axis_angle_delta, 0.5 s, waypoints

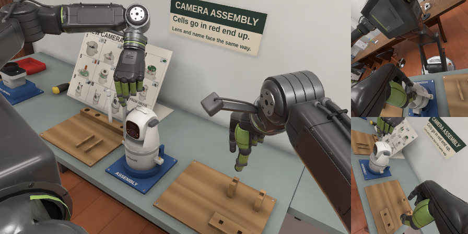R 437 -160 237, 0 -1 -100, 68 73 0, 24, tips 15 20 125, 15 74 126, 6 44 74, -10 41 66, -21 39 59. L 423 200 205, 0 0 -100, 77 63 0, 4, tips 17 -33 124, 16 -59 126, 7 -45 63, -10 -43 56, -22 -42 51. Base. Camera 26 -361 608, 61 56 -55, 71 -70 7

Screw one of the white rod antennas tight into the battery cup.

right position: 0.0 0.0 0.0; gripper: 2.4; thumb: 0.0 0.0 0.0; index: 0.0 0.0 0.0; middle: 0.0 0.0 0.0; ring: 0.0 0.0 0.0; little: 0.0 0.0 0.0
left position: -0.3 0.3 0.0; rotation: -0.75 -0.66 0.10 29.8; gripper: 1.1; thumb: -0.2 0.4 0.0; index: -0.1 -0.6 0.0; middle: -0.1 0.1 0.8; ring: 0.0 0.2 0.7; little: 0.1 0.2 0.5
base: 0.0 0.0 0.0
